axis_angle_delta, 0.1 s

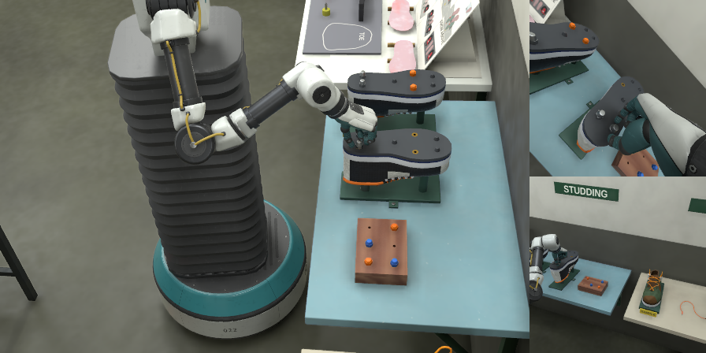R 429 -334 184, 0 -1 -100, 99 11 -1, 12, tips 15 28 125, 15 67 126, 6 43 74, -10 41 65, -22 40 59. Base. Camera 264 -1600 1338, -4 71 -70, 100 -2 -8

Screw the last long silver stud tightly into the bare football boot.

position: 0.0 0.0 0.1; rotation: 0.02 0.01 1.00 24.7; gripper: 1.1; thumb: 0.0 0.0 0.0; index: 0.0 0.0 -0.1; middle: 0.0 0.0 0.0; ring: 0.0 -0.1 0.2; little: 0.0 0.0 0.0
base: 0.0 0.0 0.0
